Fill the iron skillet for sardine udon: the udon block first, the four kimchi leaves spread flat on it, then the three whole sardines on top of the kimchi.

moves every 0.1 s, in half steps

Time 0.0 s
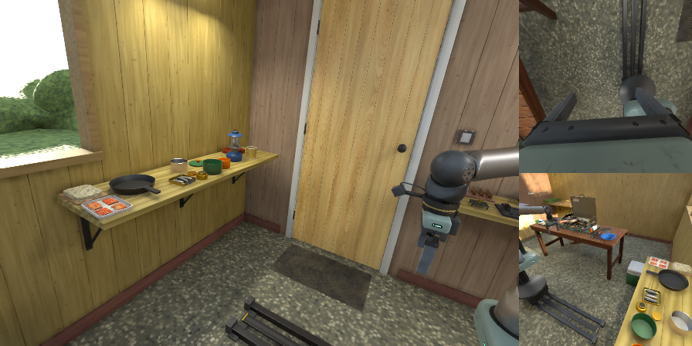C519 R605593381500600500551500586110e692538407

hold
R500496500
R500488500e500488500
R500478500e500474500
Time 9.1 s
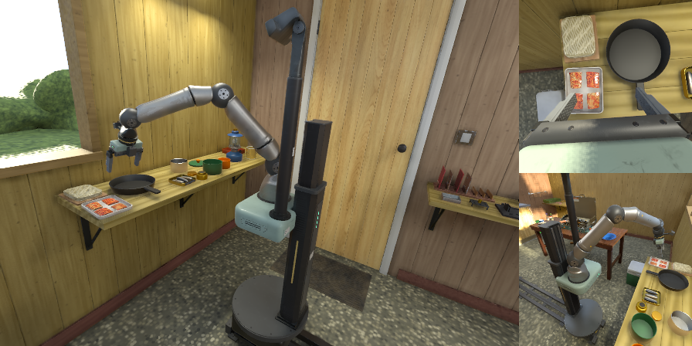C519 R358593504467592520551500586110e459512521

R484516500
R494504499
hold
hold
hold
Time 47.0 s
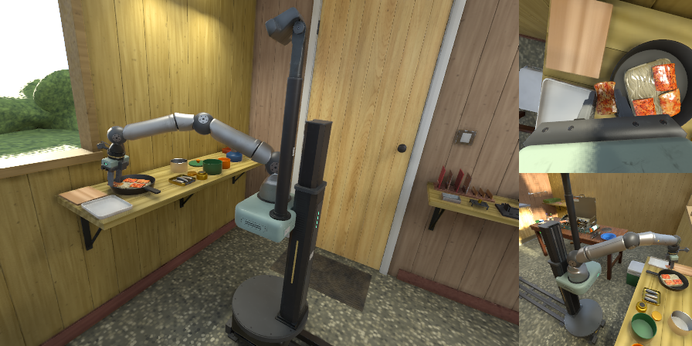C519 R339617520479598504519500598033e437544538

R508502588500466500500
R506504568500472498500
R503506547500480498500
R499516531
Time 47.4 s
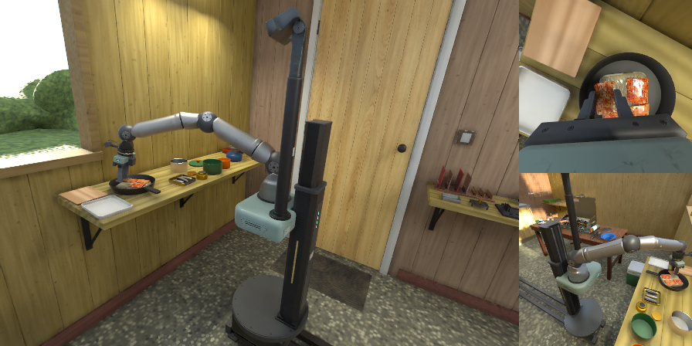C519 R340618534480598500500500600033e440543549

R497522523
R496516511
hold
hold
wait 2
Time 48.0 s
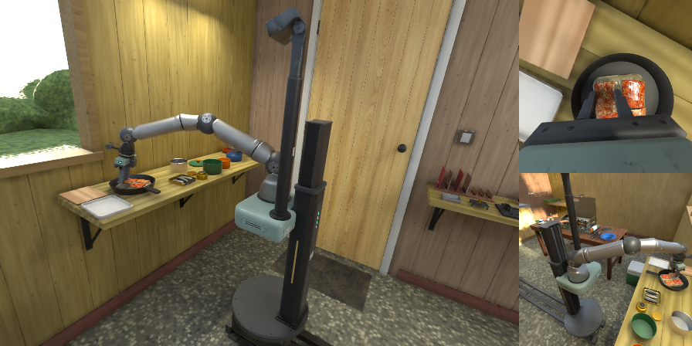C519 R340620536480598500500500600032e439545551

R500508500
R500516500
R500520500e499510506
R500516498500500502518e498510509
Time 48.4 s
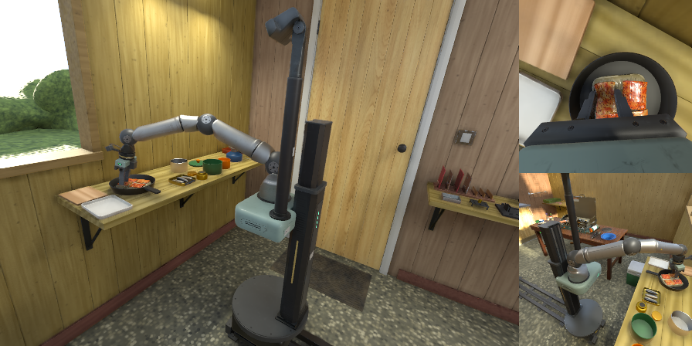C519 R340623536480598500500500600033e439547551

R501510496e497504505
R500502492e498500499
Re499498496
R500500498
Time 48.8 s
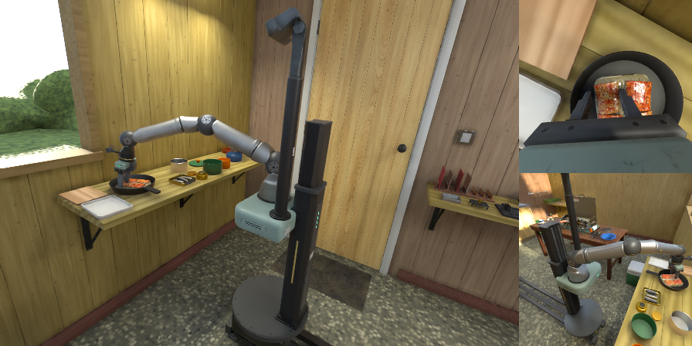C519 R340625534479598500500500600050e439547552

hold
hold
R504486499
R511472502
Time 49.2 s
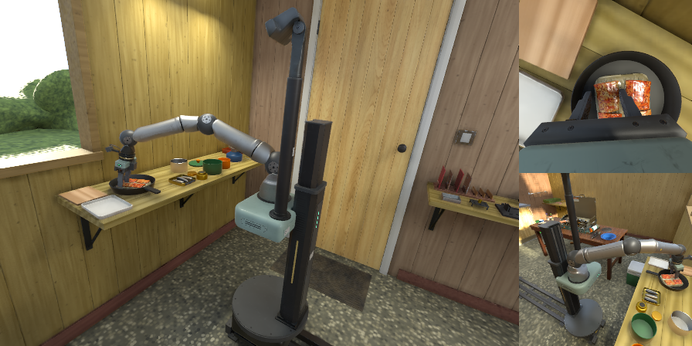C519 R340622534479598500500500600050e439546552

R530462515500502498500
R550464531499508496500
R570476545498514492500
R580492551498518490473
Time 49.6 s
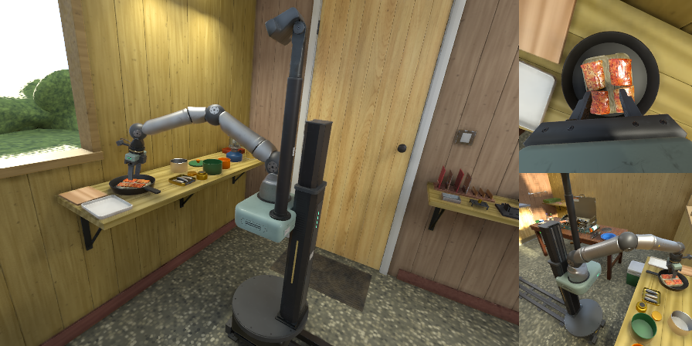C519 R353616542483598501508500600048e447535557

R583500557498520490500
R585500556496520491500e553456541
R585502556498518490500e554462539
R585502556498518490500e553464533
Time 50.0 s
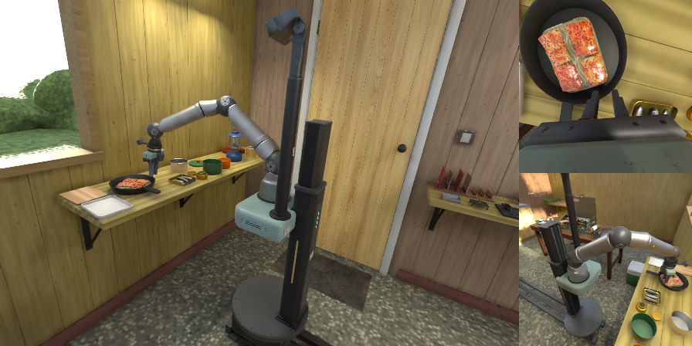C519 R371617555489599501522501597023e459525566

R583500555498520490500
R583500557498520490500
R583500555498520490500
R578500552498520490500
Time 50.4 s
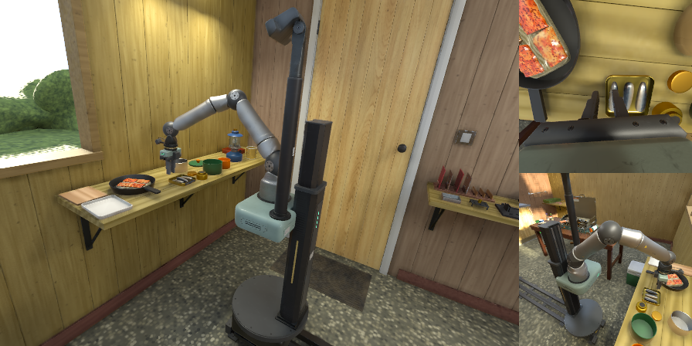C519 R390617567496600501537501593023e471517571

R563502541498516492500
R546504530499512494500
R530506524499506496500e518498514
R519508518
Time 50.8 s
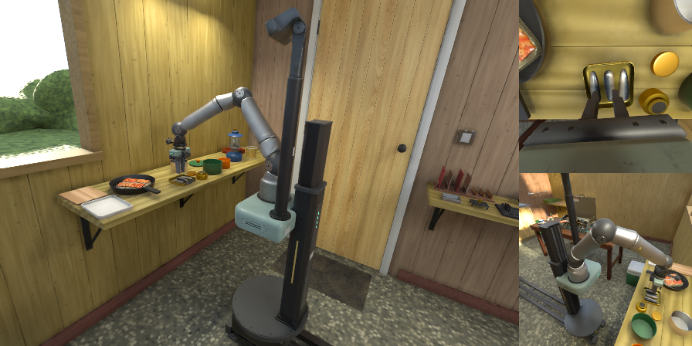C519 R399618573500600500544500590023e477514573

R511508510
R503502503
hold
hold
hold
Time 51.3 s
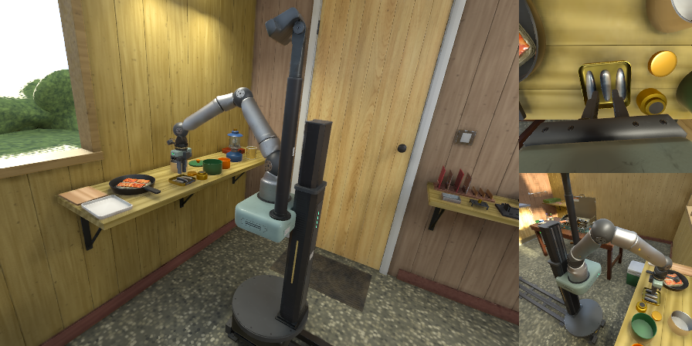C519 R400618574500600500544500590023e478514574

R497514505500502500500
R494526508500504500500
R493530506
R498526500
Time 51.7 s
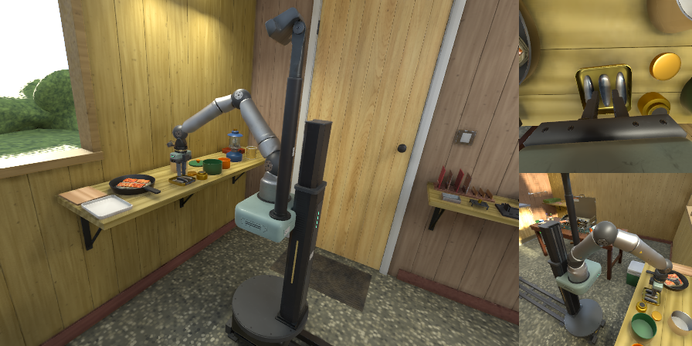C519 R398623575500600500546500589023e476516575

R500526500
R500524500
R500520500
R500516500500500500497
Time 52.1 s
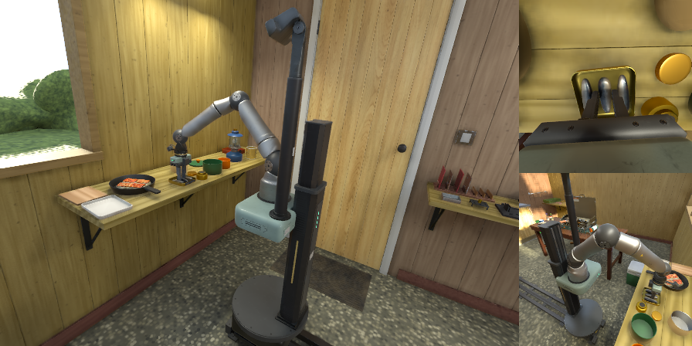C519 R398628575500600500545500589023e474518576

R500514500
R500510500
hold
hold
